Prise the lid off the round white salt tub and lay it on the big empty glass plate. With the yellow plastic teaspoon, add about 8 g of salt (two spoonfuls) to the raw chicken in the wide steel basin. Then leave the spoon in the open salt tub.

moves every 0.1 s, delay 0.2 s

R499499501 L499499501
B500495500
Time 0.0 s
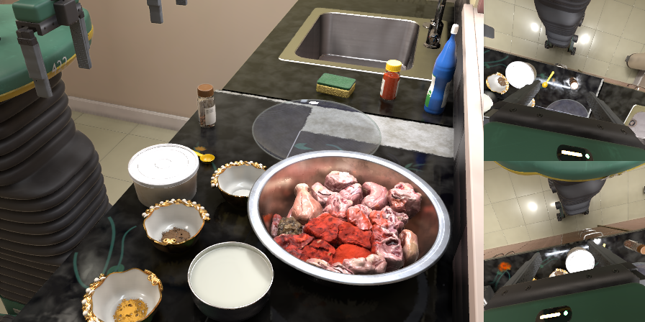C536 R422596448500600500531500595110e351495460 L463584503500600500531500595110e398498543

B500482500
L498498498 B500471501
B500469501
R495500489 B500478500
hold
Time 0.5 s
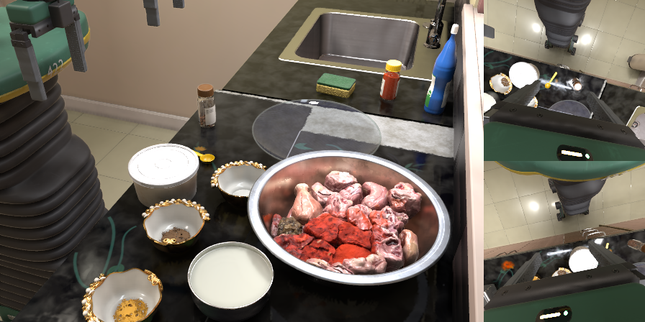C536 R420596442500600499531501595110e349495454 L461584498500600499531501595110e395498536

hold
hold
L504500515
hold
hold
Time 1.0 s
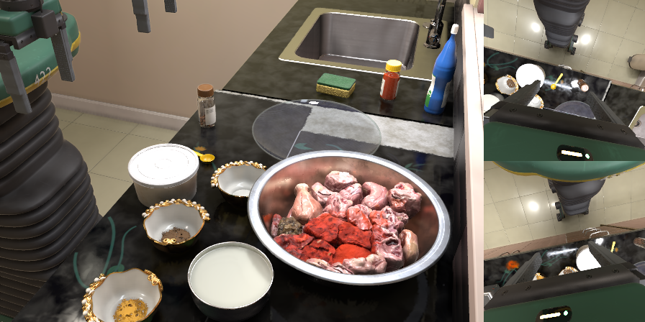C536 R418596436500600500531500595110e348495448 L459584492500600500531500595110e394498531

hold
hold
hold
hold
R509504501499503499500 L498518498495496495486
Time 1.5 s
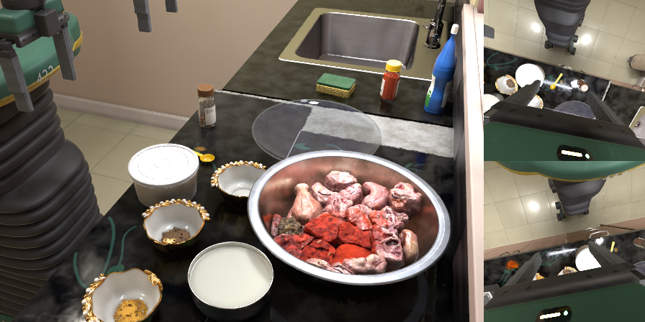C536 R418596436500600500531500595110e348495448 L459584491500600500531500595110e394498531

R518511500499506499497 L497538494490492490472
R521513499499507499500 L496545491487491489500
R521513498499507498500 L497543489487491489475
R521513497499507498500 L499541487487491489500
R520513497499508498496 L500539485486491489486
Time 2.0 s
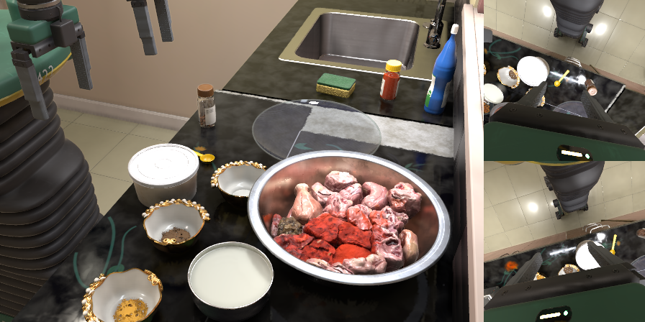C536 R425601435501600499539501592107e355496446 L458599488513598487521510597075e390497533

R520512497499508498500 L503537482485491490500
R520512497499507498500 L506534482485492491486
R517510498499506498500 L505526487488494493500
R513508499499504498500 L503518493490496495500
R510506500499504499500 L501513493490497496500
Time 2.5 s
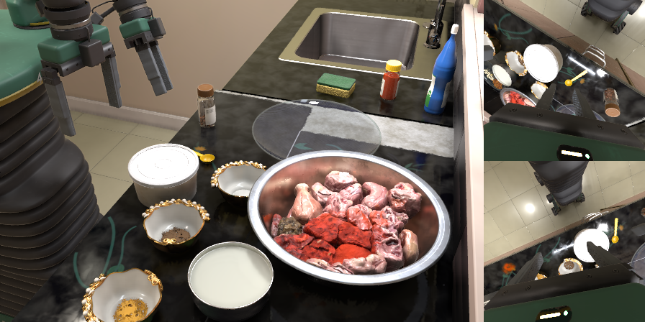C536 R437608434503600497551501586103e368499443 L460620479533588467510531595040e396499531

R512507500499505499497 L500512491489498497497
R516510499499506498500 L496514489486499498500
R520512497499506498500 L493512489482501499497
R521513497499507498500 L490508491481503501500
R520513498499507498497 L487505493481504502497
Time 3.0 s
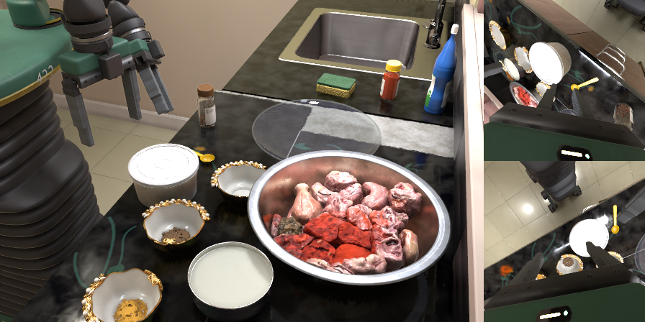C536 R445614433505600495559501581100e376502442 L460629474539578452508549587034e418508545

R520512498499507498500 L484504494481505502500
R520512497499507498500 L484503494480506502497
R519512497499507498500 L484504494481506502500
R519513497499508498496 L485504495482505502497
R520513497499508498500 L485505495482504502500
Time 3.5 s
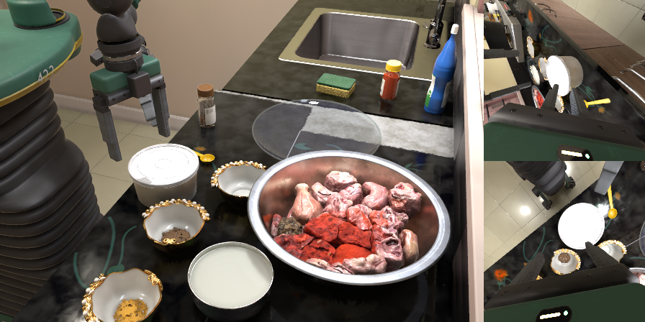C536 R457622431506600493570501572097e387508441 L454632470532557424512577563028e435536576

R520512496498507498500 L486505495482503502497
R520512496499507498500 L489506495482501502500
R515510497499506499500 L491506496486500501500e470568522
R507505498 Le489526506
R501500498500500499500 Le507493495
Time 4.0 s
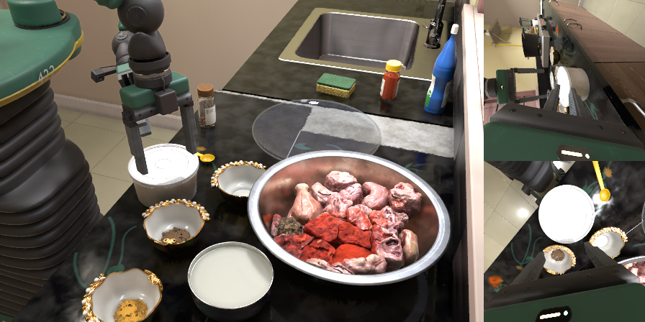C536 R468629430507599490579501561093e398516442 L448636468527530409512593534022e428579600

R499498498500500499497 Le513483491
R504502498500502499500 L497502498495499500500e499509499
R513509498500505499500 L497507498489496501500
R513508499499504499500 L498511498486493502500e460567509
R505503500499502499500 L500513498485491501500e455567502
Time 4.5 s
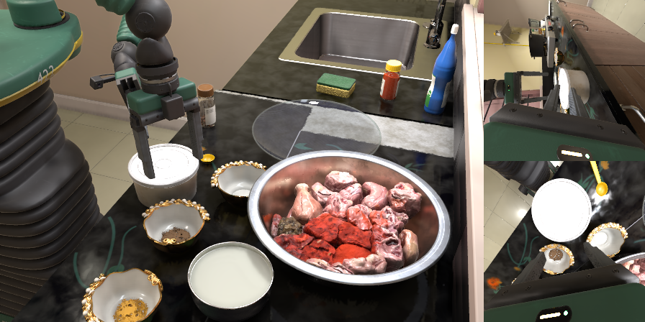C536 R471631429507599489581501559090e401518443 L447637467528523407512596527022e426584600

L501515498486489501500e460557494
L501516498487487501500
L502516498487487501500
L503516498487487501500
R500499499 L502511499491491501500
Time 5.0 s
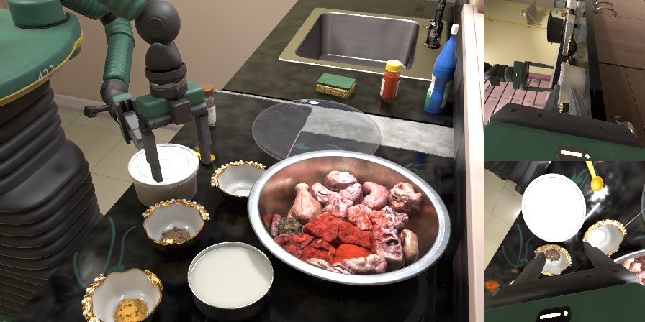C536 R474633430508599488583500556090e404521443 L448646467547499411506600502022e406616600

L499504500
hold
L499499500
hold
hold
